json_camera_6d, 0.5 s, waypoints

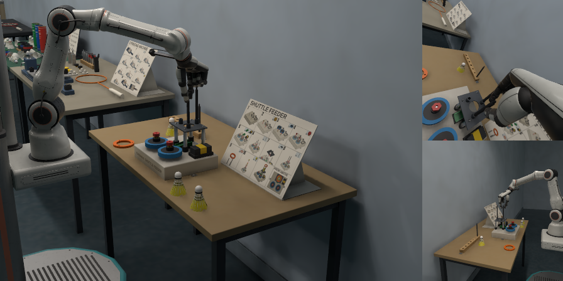R -93 -182 2172, 2 92 40, 37 -38 85, 7, tips 21 47 177, 22 86 178, 9 63 93, -14 59 83, -31 58 75. Base. Camera 875, 0 -94 -35
{"arm": {"position": [-0.093, -0.182, 2.172], "rotation": [-0.930, -0.133, 0.341, 0.366, -0.378, 0.850], "gripper": 0.007, "thumb": [0.021, 0.047, 0.177], "index": [0.022, 0.086, 0.178], "middle": [0.009, 0.063, 0.093], "ring": [-0.014, 0.059, 0.083], "little": [-0.031, 0.058, 0.075]}, "base": [0.000, 0.000, 0.000]}

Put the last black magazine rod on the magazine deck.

{"arm": {"position": [-0.095, -0.210, 2.165], "rotation": [-0.930, -0.133, 0.341, 0.366, -0.378, 0.850], "gripper": 0.024, "thumb": [0.021, 0.033, 0.177], "index": [0.022, 0.100, 0.178], "middle": [0.008, 0.062, 0.104], "ring": [-0.014, 0.057, 0.093], "little": [-0.031, 0.057, 0.082]}, "base": [0.000, 0.000, 0.000]}
